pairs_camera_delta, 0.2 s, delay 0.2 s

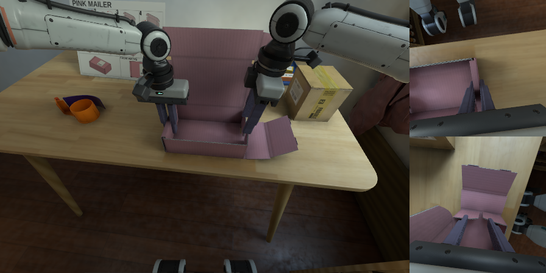R 125 -45 494, -10 61 79, -10 78 -61, 55. L -109 -26 538, 0 64 77, -99 -8 6, 13. Base. Head 0 50. Camera 425, 0 -65 -76

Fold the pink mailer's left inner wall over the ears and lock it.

R: position x=+3 y=+17 z=+19 rotation rx=-1.6 ry=+0.6 rz=-0.4 grip=+2 | L: position x=+0 y=+8 z=+12 rotation rx=-0.6 ry=+0.0 rz=-0.1 grip=-3 | base forward=+0 left=+0 turn_left=+0.0
